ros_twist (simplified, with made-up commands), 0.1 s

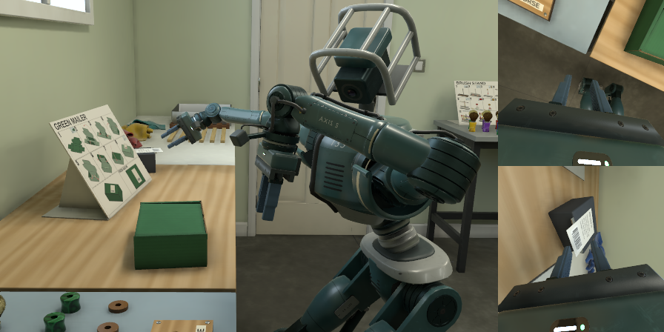R 470 -760 113, 85 -13 -51, 52 6 85, 36. L 356 279 172, 18 0 -98, 0 -100 0, 36. Base. Camera 596 1175 481, -22 -95 -23, -98 22 2

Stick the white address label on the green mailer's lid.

right_twist: {linear: {x: 0.050, y: -0.006, z: -0.040}, angular: {x: 0.00, y: 0.00, z: 0.00}}
right_gripper: {position: 0.036}
left_twist: {linear: {x: 0.000, y: 0.000, z: 0.000}, angular: {x: 0.00, y: 0.00, z: 0.00}}
left_gripper: {position: 0.036}
cmd_vel: {linear: {x: 0.000, y: 0.000}, angular: {z: 0.00}}
